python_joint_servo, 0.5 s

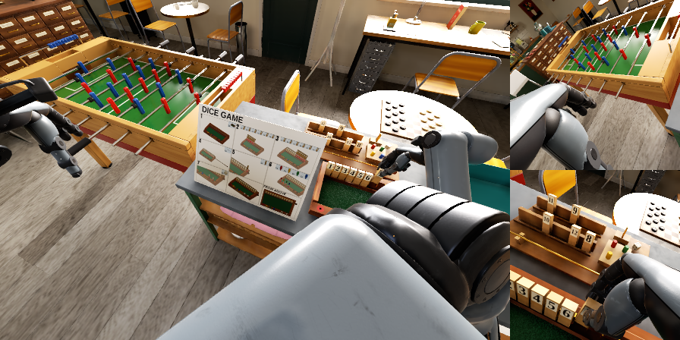R joints -36 21 60 118 56 -87 21, 169 -624 103, 12 40 -91, 54 -79 -28, 9, tips 17 33 123, 25 59 124, 6 58 125, -13 42 57. L joints 60 65 -39 134 61 -97 72, 516 123 354, 0 0 -100, -100 0 0, 96, tips 17 13 122, 29 -106 123, 6 -107 125, -18 -107 121. Torso joints 719. Base. Head -34 54. Camera 111 -41 624, 49 -33 -81, -56 -83 0
right.servo_j([-0.633, 0.364, 1.049, 2.053, 0.977, -1.510, 0.365])
right.gripper.move(0.009)
right.move_thumb(0.017, 0.033, 0.123)
right.move_index(0.025, 0.059, 0.124)
right.move_middle(0.006, 0.058, 0.125)
right.move_ring(-0.013, 0.042, 0.057)
left.servo_j([1.052, 1.132, -0.681, 2.338, 1.071, -1.701, 1.262])
left.gripper.move(0.096)
left.move_thumb(0.017, 0.013, 0.122)
left.move_index(0.029, -0.106, 0.123)
left.move_middle(0.006, -0.107, 0.125)
left.move_ring(-0.018, -0.107, 0.121)
torso.move(0.719)
base.move(0.000, 0.000, 0.000)
head.move(-0.594, 0.943)

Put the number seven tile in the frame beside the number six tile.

right.servo_j([-0.647, 0.330, 0.988, 2.071, 0.906, -1.473, 0.350])
right.gripper.move(0.000)
right.move_thumb(0.019, 0.050, 0.118)
right.move_index(0.024, 0.052, 0.121)
right.move_middle(0.006, 0.047, 0.120)
right.move_ring(-0.013, 0.041, 0.057)
